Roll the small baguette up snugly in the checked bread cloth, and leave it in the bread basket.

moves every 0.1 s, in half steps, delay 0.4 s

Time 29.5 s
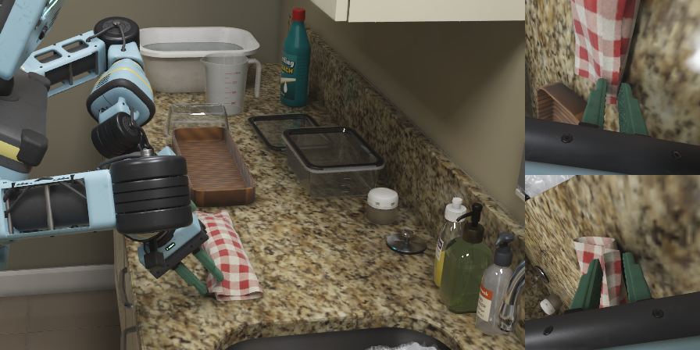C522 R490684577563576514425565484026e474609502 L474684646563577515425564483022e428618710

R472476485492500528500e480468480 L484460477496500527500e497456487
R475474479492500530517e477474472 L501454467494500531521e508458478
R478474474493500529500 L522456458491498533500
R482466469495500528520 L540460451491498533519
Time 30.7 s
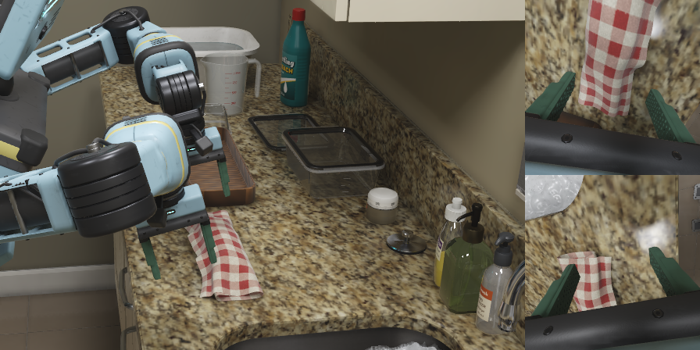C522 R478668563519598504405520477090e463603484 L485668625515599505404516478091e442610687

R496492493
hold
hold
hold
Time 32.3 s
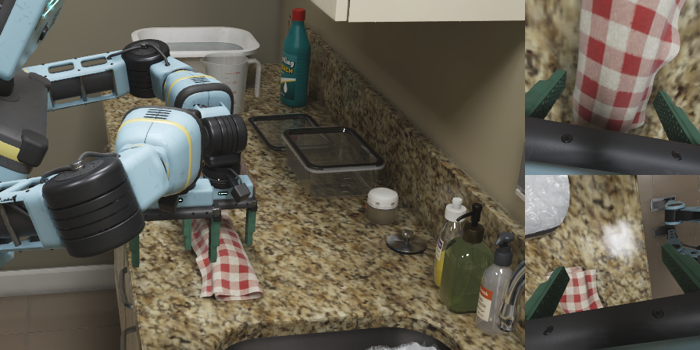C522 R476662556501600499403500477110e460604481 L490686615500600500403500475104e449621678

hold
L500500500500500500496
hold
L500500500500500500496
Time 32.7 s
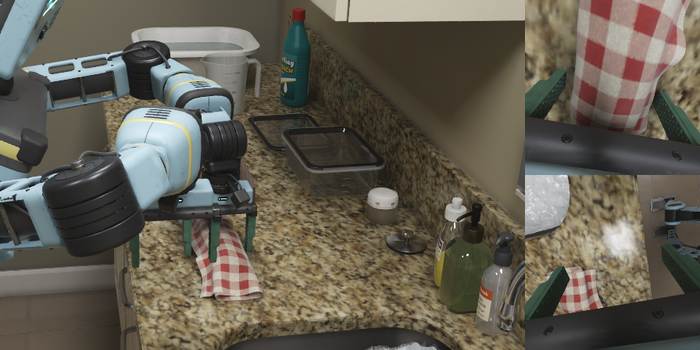C522 R476662556500600499403500477110e460603481 L490688615500600500403500475104e449622678

hold
L500500500500500500496
hold
L500500500500500500496
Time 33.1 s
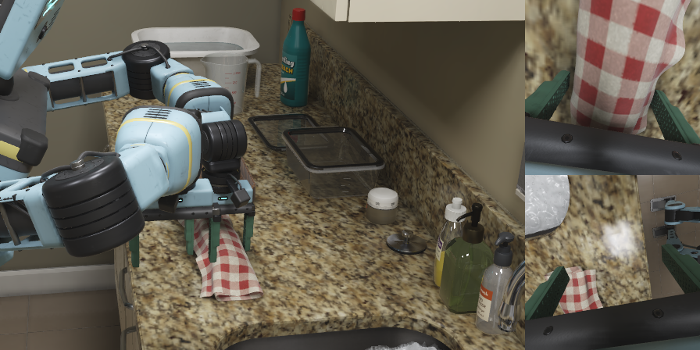C522 R476662556501600499403500477110e460603481 L490688615500600500403500475092e449622678

hold
L500500500500500500496
hold
L500500500500500500496
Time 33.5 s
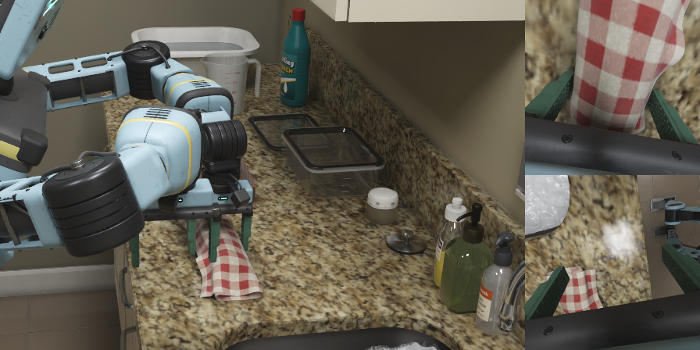C522 R476662556501600499403500477110e460603481 L490688615500600500403500475088e449622678

hold
L500500500500500500496
hold
hold
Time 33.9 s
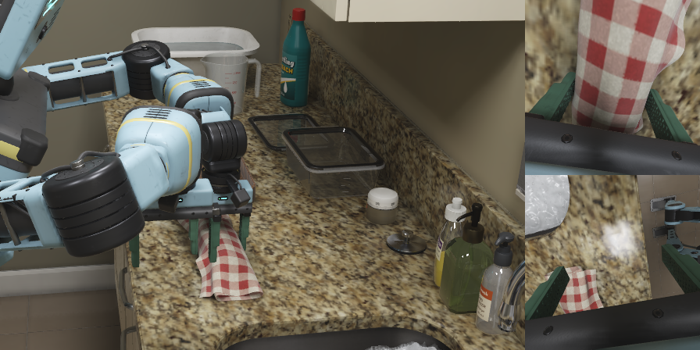C522 R476662556501600499403500477110e460603481 L490688615500600500403500475080e449622678

hold
L499500498500500500496
hold
L500500500500500500505
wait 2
L500480500
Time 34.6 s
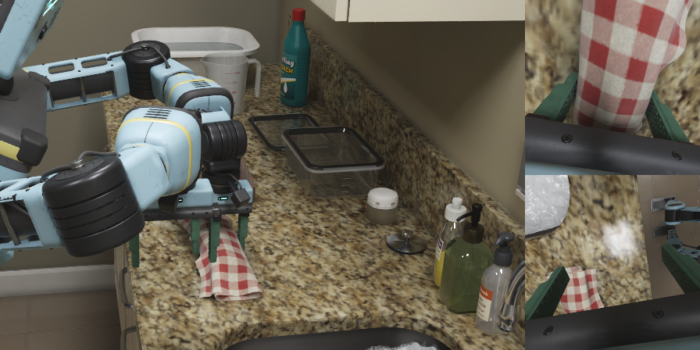C522 R476662556501600499403500477110e460603481 L490688614500600500403500475075e449622678

L500458500
R500500500 L500430500
Re500500500 L499412506e488454502
L499406524e482450515
L497416549500502500500e474458535
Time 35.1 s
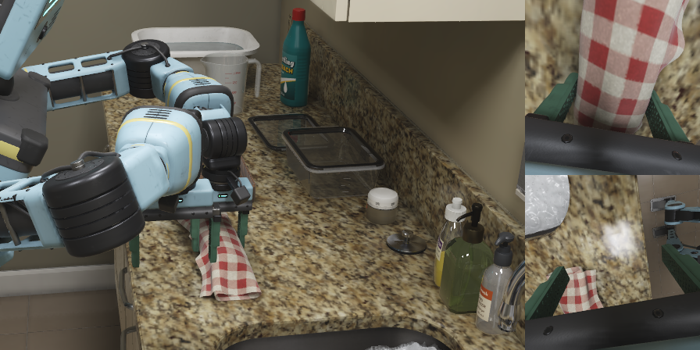C522 R476662556500600499403500477110e460603481 L490685614500600500403500475074e449621678

L493440576e468474555
L493464595e463486568
L492482603
L492494606500502500500
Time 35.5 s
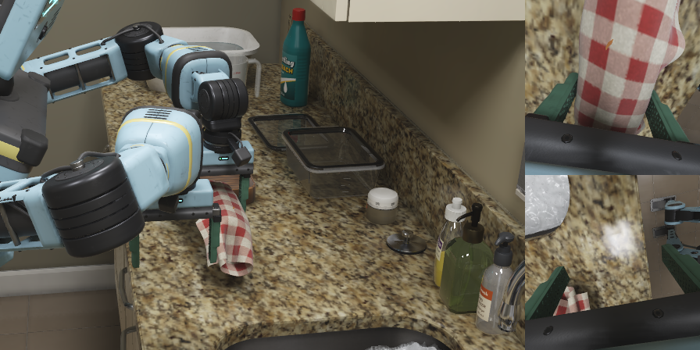C522 R476662556500600499403500477110e460603481 L490667618500600500403500475074e446612679

L490500607
L490500607e450508565
L492500606e449506558
L492498606e451512554
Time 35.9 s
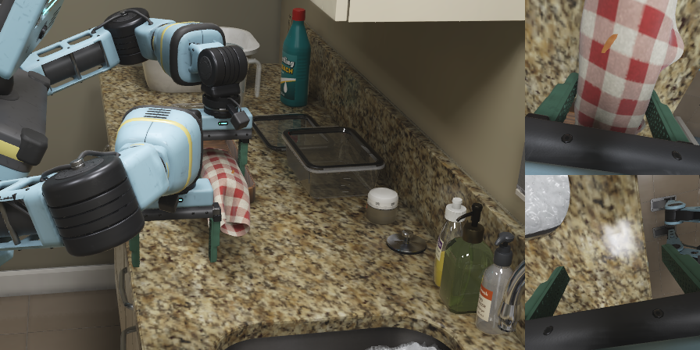C522 R476662556501600499403500477110e460603481 L488660638500600500403500476074e438609693

L492498606500502500500e450512550
L492500606e449510545
L492502606e454512539
L492496606502502499500e456512534
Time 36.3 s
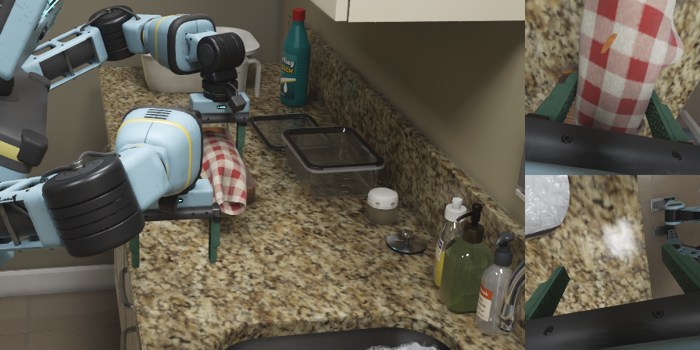C522 R476662556500600499403500477110e460604481 L486660661500600500403500476074e428611708

L492500606e456514532
L492504606e462514526
L491518599e468512521
L492538587
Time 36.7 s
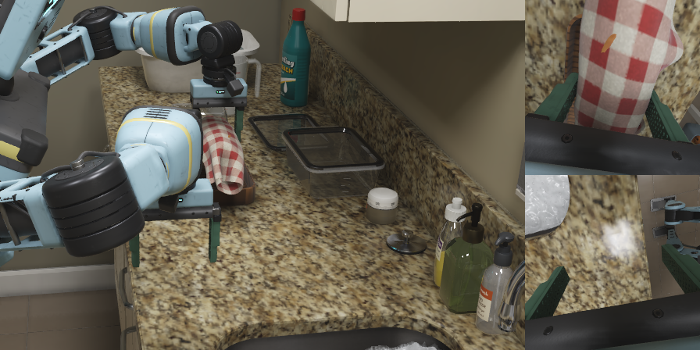C522 R476662556501600499403500477110e460603481 L484660684500600500403500477074e417614718

L496558558
L500572528
L499572508
L497562500
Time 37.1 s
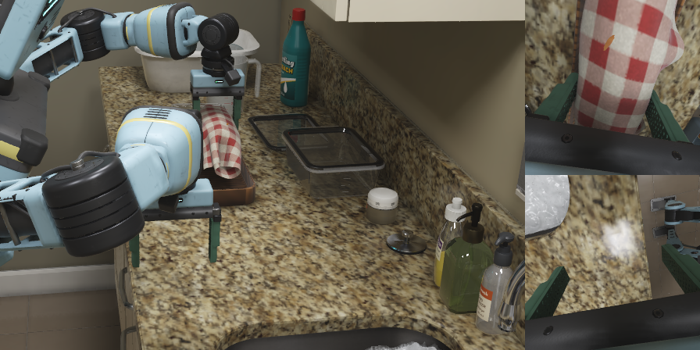C522 R476662556501600499403500477110e460603481 L482663706500600500402500478074e409617723

L496552498
L496544498e497508503
L493532498
L493520498
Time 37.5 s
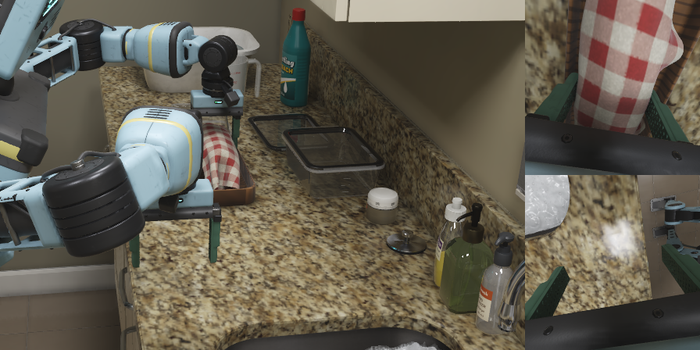C522 R476662556500600499403500477110e460603481 L481677712500600500402500478074e406623726

L494512499
hold
hold
hold
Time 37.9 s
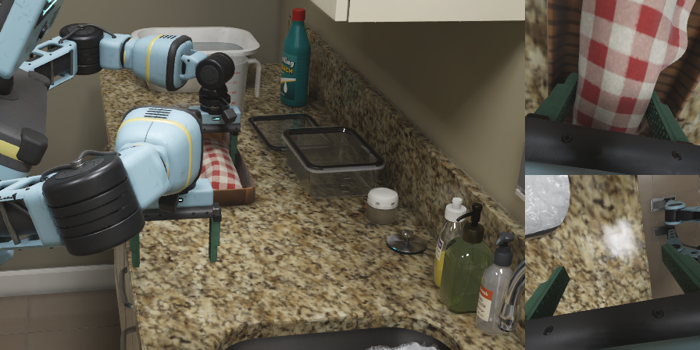C522 R476662556501600499403500477110e460603481 L480686712500600500402500478074e405626727

hold
hold
L499504498500500500522
hold
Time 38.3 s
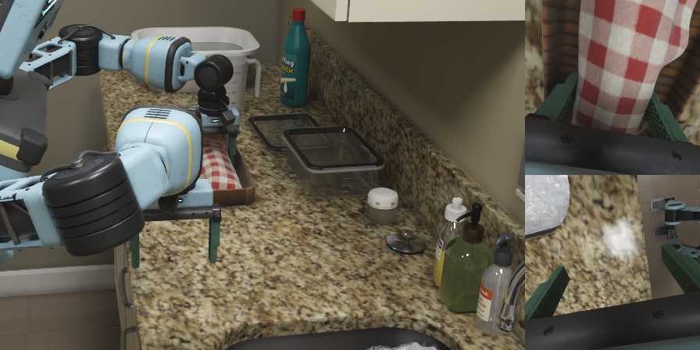C522 R476662556500600499403500477110e460603481 L480686712501600500402501478073e405627727

hold
hold
hold
hold
hold
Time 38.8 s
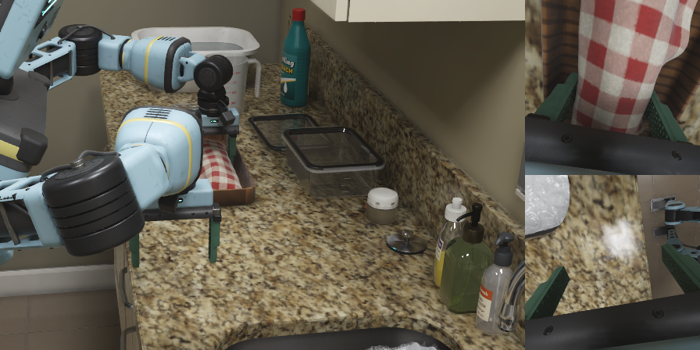C522 R476662556501600499403500477110e460603481 L480686712501600500402501478073e405627727

hold
L500496500
L500482500
L500464500
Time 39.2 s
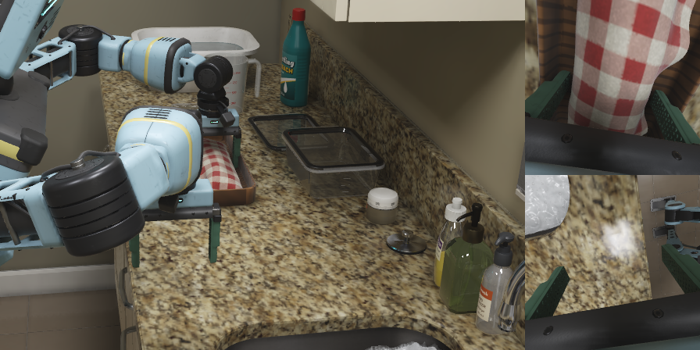C522 R476662556501600499403500477110e460603481 L480687712501600500402501478095e405627727

L500438500
L498418501500502500503
L481412495
L455416490501500502506e470468507
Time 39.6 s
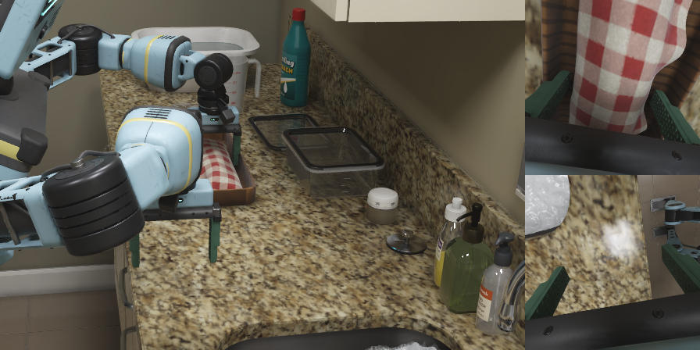C522 R476662556501600499403500477110e460603481 L480684712501600500402501478095e404626727

L432432487
L418448483498500501504
L418460483
L425466485
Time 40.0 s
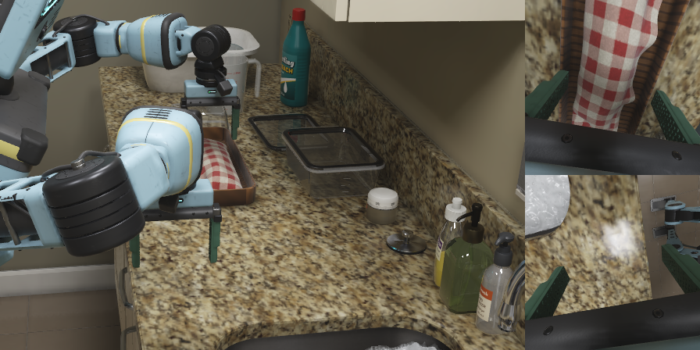C522 R476662556500600499403500477110e460603481 L477667711501600500402501479104e403622727

L443474488
L461482491
L481492495
hold
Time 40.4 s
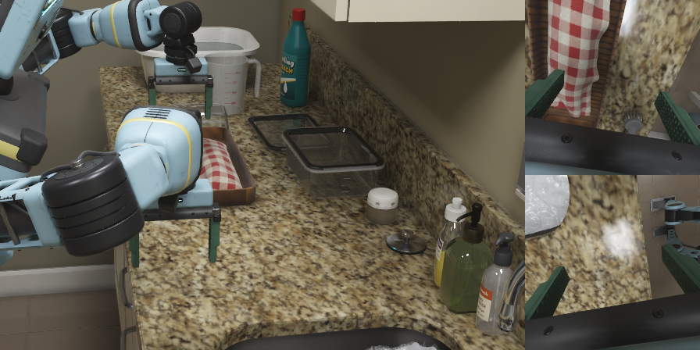C522 R476662556500600499403500477110e460603481 L458655707501600500402501479108e388620731

L500500500
hold
hold
hold
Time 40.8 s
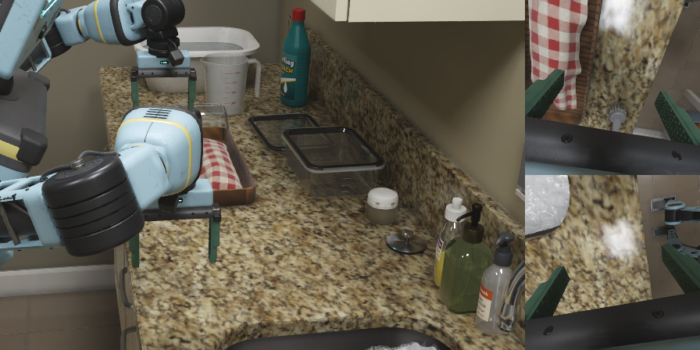C522 R476662556501600499403500477110e460603481 L453653706500600500402500479108e384620732

hold
hold
hold
hold
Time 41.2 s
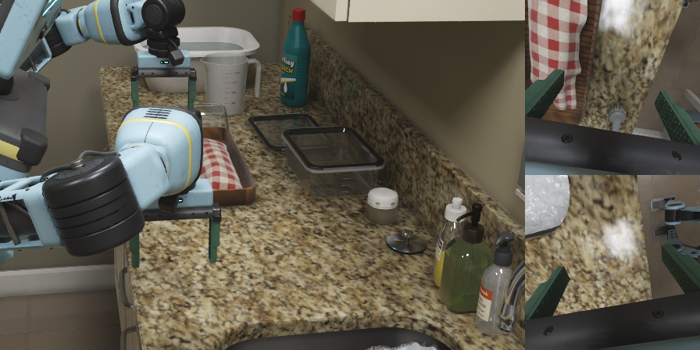C522 R476662556501600499403500477110e460603481 L453653706500600500402500479108e384620732

hold
hold
hold
hold
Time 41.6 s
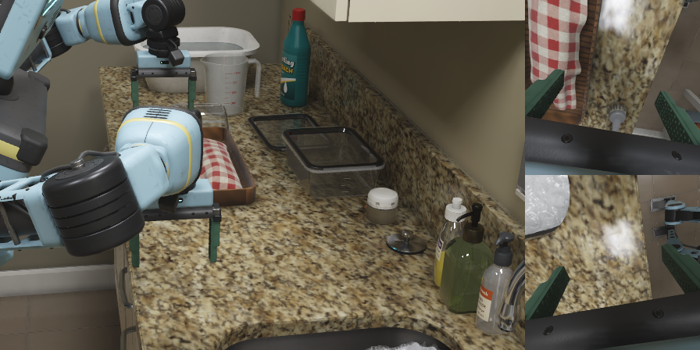C522 R476662556501600499403500477110e460603481 L453653706500600500402500479108e384620732

done
